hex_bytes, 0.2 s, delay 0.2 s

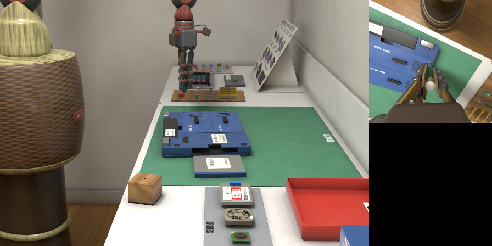R -4 378 1766, -1 100 0, -41 0 91, 13. Base. Camera 511, 0 28 96, 100 1 0

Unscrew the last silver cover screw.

81180980181180624EFFF800800800
